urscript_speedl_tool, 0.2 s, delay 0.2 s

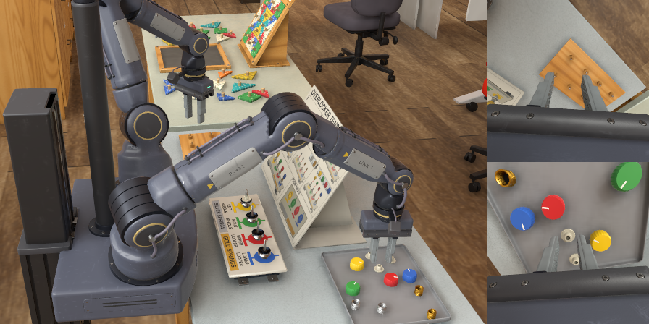R 339 936 1225, 0 100 0, -100 0 -5, 25. L -129 797 1697, 0 100 0, -74 0 67, 39. Base. Camera 1839, 1 49 87, 100 -1 0

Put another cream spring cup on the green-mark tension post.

speedl(in_tool([0.000, 0.000, 0.024, 0.00, 0.00, 0.00]), a=5) # right
rq_move(196) # right
speedl(in_tool([0.000, 0.000, 0.000, 0.00, 0.00, 0.00]), a=5) # left
rq_move(164) # left
set_base([0.000, 0.000, 0.00])
